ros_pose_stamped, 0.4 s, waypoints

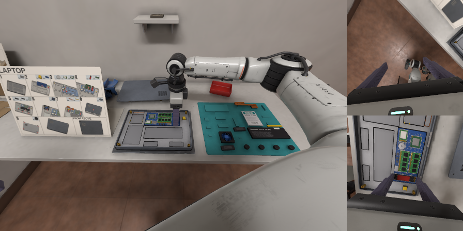R 504 -206 838, 0 0 -100, 91 -42 0, 79. L 320 340 997, 0 0 -100, 42 -91 0, 128. Base. Head -24 47. Camera 143 -33 1274, 62 -28 -73, -41 -91 0
right_pose: {position: {x: 0.5037, y: -0.2056, z: 0.8381}, orientation: {x: -0.844, y: -0.537, z: -0.002, w: 0.000}}
right_gripper: {position: 0.0794}
left_pose: {position: {x: 0.3198, y: 0.3397, z: 0.9973}, orientation: {x: -0.977, y: -0.214, z: 0.000, w: 0.001}}
left_gripper: {position: 0.1280}
base: {forward: 0.0000, left: 0.0000, turn_left: 0.000}
head: {pan: -0.420, tilt: 0.819}

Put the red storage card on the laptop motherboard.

right_pose: {position: {x: 0.5036, y: -0.2057, z: 0.8402}, orientation: {x: -0.845, y: -0.536, z: -0.001, w: 0.000}}
right_gripper: {position: 0.0394}
left_pose: {position: {x: 0.3197, y: 0.3397, z: 0.9974}, orientation: {x: -0.977, y: -0.214, z: 0.000, w: 0.001}}
base: {forward: -0.0001, left: -0.0001, turn_left: 0.000}
